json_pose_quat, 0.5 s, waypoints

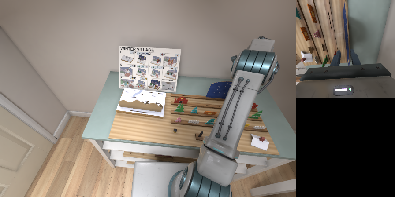R 628 -353 988, 0 -2 -100, 100 -5 0, 31. Base. Camera 0 154 1543, 64 3 -77, 5 -100 0
{"arm": {"position": [0.628, -0.353, 0.988], "rotation": [0.009, 0.724, 0.690, -0.007], "gripper": 0.031}, "base": [0.000, 0.000, 0.000]}

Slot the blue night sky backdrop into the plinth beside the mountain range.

{"arm": {"position": [0.626, -0.353, 0.942]}}
